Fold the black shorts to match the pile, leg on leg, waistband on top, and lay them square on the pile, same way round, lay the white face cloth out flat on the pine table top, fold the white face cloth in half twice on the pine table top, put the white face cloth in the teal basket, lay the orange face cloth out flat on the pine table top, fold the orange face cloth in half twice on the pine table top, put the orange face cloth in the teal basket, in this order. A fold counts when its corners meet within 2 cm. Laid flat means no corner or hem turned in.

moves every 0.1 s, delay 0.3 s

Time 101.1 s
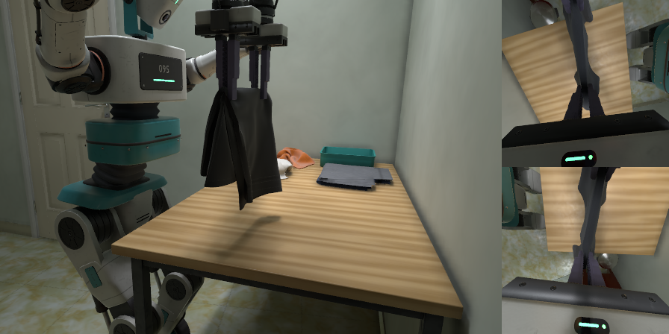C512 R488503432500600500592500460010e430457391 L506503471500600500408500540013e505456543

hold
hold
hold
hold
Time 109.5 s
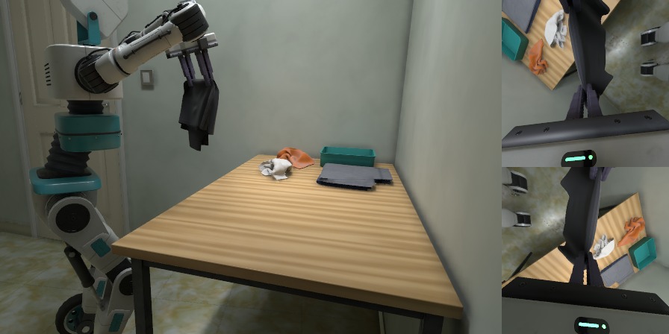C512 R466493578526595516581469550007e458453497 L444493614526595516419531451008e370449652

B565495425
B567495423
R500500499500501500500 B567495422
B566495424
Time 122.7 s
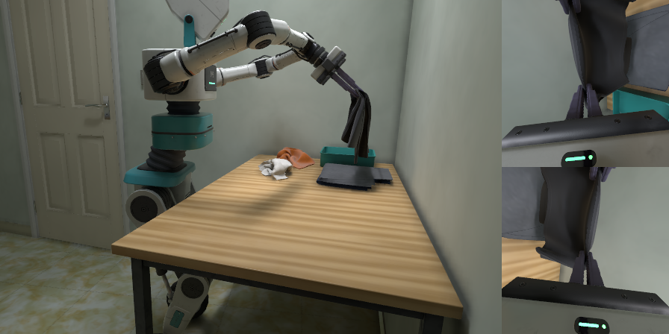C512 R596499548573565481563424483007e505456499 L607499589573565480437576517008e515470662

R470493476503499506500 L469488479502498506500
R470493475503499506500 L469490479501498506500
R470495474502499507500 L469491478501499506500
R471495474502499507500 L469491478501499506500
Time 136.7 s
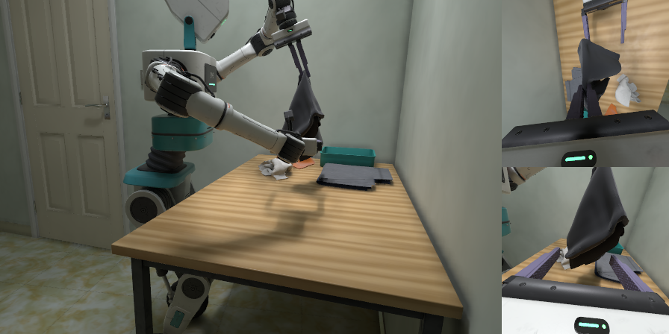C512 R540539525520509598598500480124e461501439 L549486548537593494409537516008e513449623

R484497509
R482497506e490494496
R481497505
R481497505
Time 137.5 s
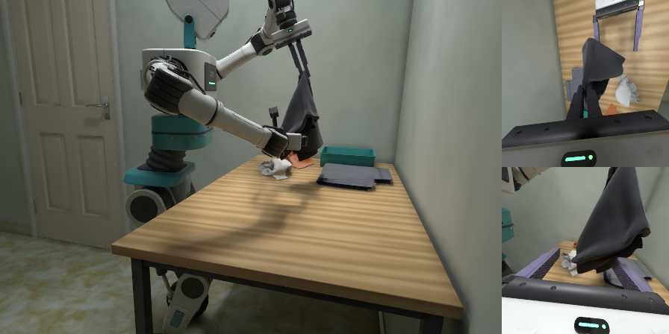C512 R530537534521509597598500479124e456499437 L549487548537593494409537516008e513448623

R496500501
hold
hold
hold
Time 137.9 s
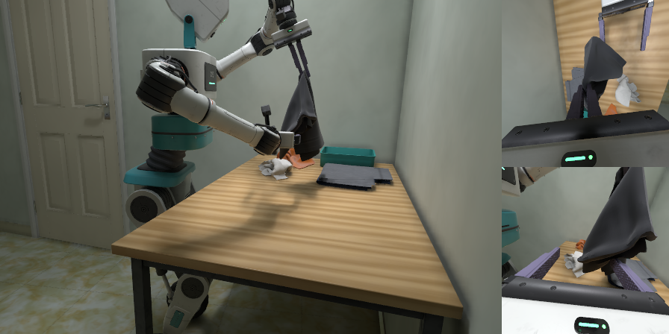C512 R525536535521509597598500479124e452498435 L549486548537593494409537516008e513448623

hold
hold
hold
hold
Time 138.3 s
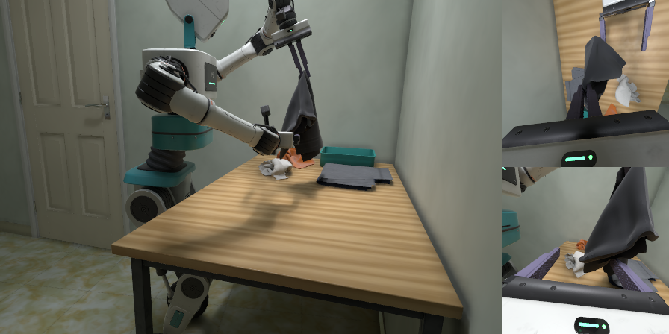C512 R525536535520509597598500479124e452498435 L549486548537593494409537516008e513448623

hold
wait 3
R500499500502499501500
R500498499504499502497
R500497499506499503500
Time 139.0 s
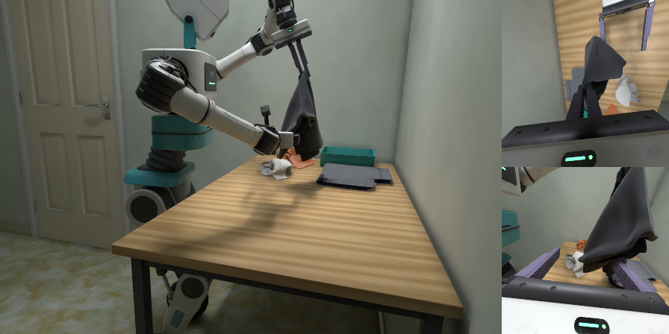C512 R525536535520509597598500479124e452498435 L549486548537593494409537516008e513448623

R500495500507499504495
R501494500509499505500
R502493499511499505500
R502493499512499505500
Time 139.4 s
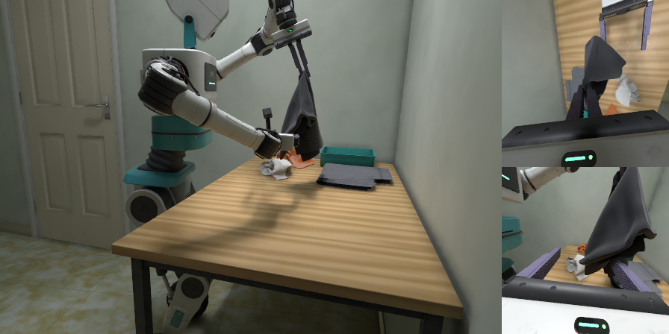C512 R525535535519503598598505481119e453499436 L549486548537593494409537516008e513448623

R502493499512498506496
R502494499512498506500
R502494499512498506500
R502493498512498506500
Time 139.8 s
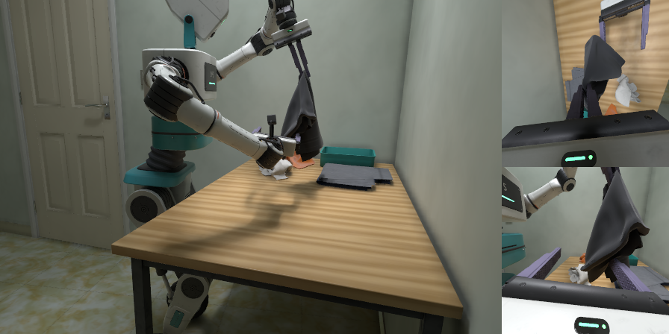C512 R525532535517488598598515485115e456503437 L549486548537593494409537516008e513448623

R502492498511497506495
R502493497511496506500e511506506
R502494496511496506500
R503494496511496505500
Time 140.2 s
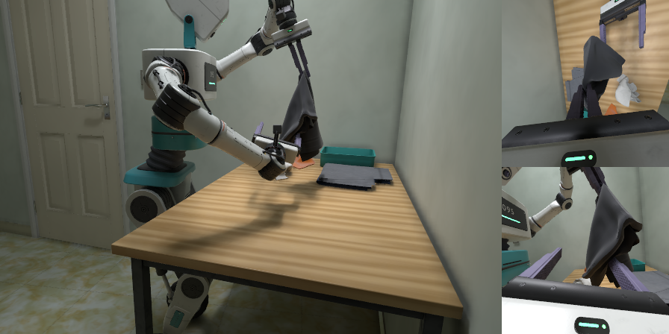C512 R526530534515472595596526492110e459508440 L549486548537593494409537516008e513448623

R503493496511496505495
R503492496511496506500
R503491496511496506500
R504491497511495506500
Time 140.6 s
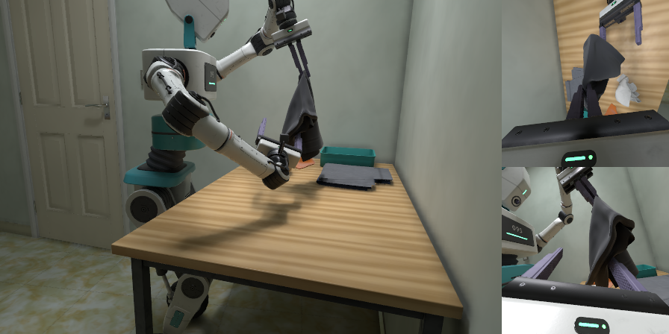C512 R527527532512458590594535503105e464511442 L549486548537593494409537516008e513448623

R505489499511495505496
R505488501509495505500
R505488501508495504500
R504490501506497503500
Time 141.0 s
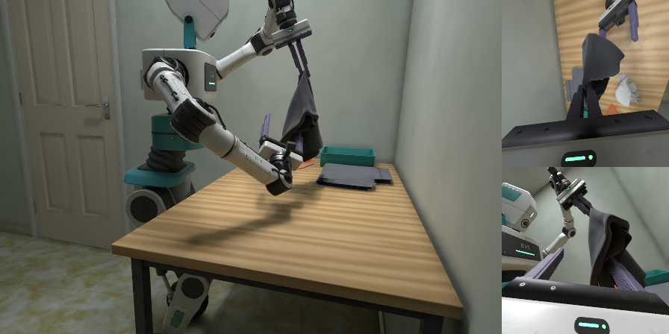C512 R529523531511444582590541516101e468516446 L549486548537593494409537516008e513448623

R503494501504498502500
hold
R500499500
hold
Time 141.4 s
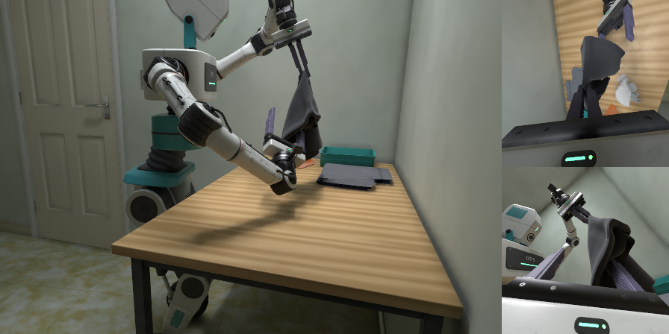C512 R531518531509437577586544526102e471518449 L549486548537593494409537516008e513448623

hold
R500500500
hold
hold
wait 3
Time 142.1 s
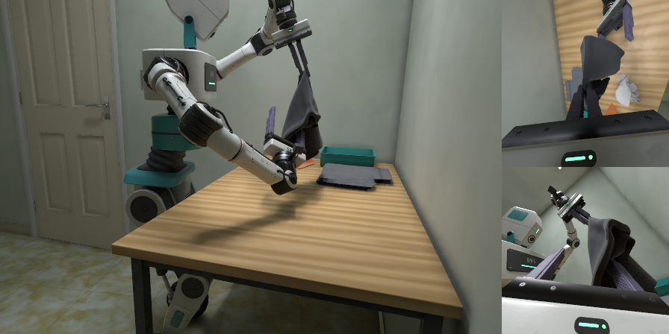C512 R531518531509436576586544527102e471519449 L549486548537593494409537516008e513448623

R502498499500499502500
R504497499501497503500
R506495498501496505500
R508494498501495506500
R511492496501493508500
R513491495502492509500
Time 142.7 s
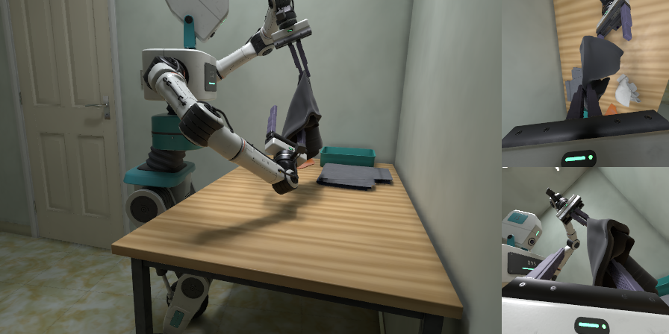C512 R532517531509435576583546530102e472518449 L549486548537593494409537516008e513448623

R514491495502492510500e510494504
R514492495502492509500
R513492495501494507500
R513493495501496505500
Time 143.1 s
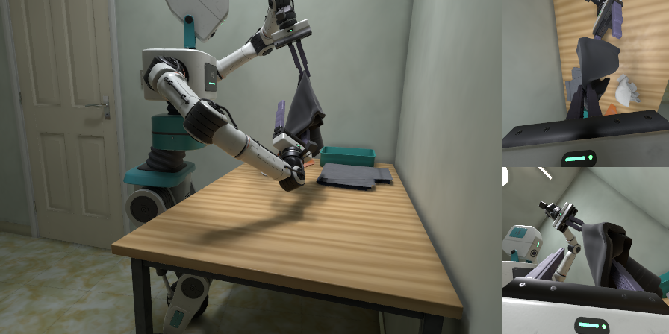C512 R537514529509435575573555539102e474517450 L549486548537593494409537516008e513448623

R514493494501497504500
R514493494500497503500
R513493493
R512493492500501500500
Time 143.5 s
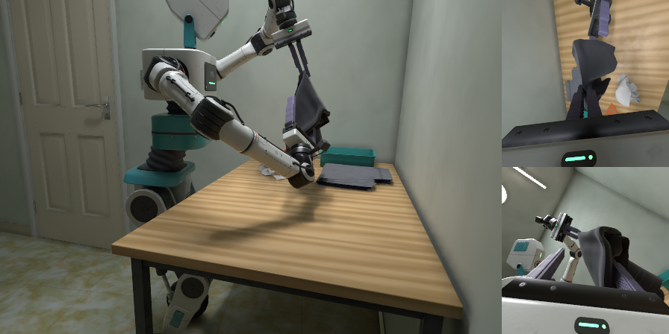C512 R543510527508434575564561547102e478515452 L549486548537593494409537516008e513448623

R510494491499503498500
R507495491499504496500
R504496493499503496500
R503497495499502498500
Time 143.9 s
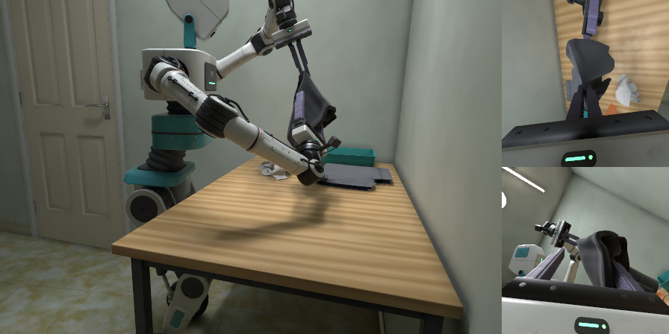C512 R549507523509435575562563547102e480514454 L549486548537593494409537516008e513448623

hold
hold
hold
hold
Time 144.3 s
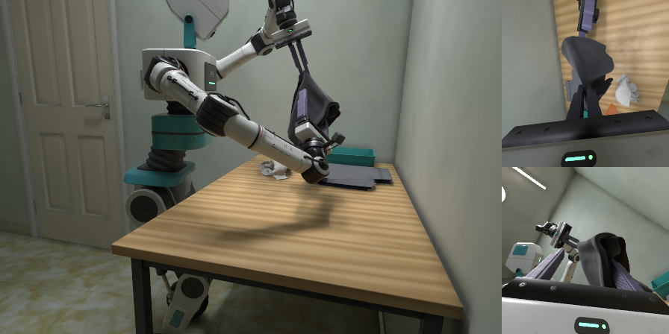C512 R551506520509436576567561543102e481513453 L549486548537593494409537516008e513448623

hold
hold
hold
hold
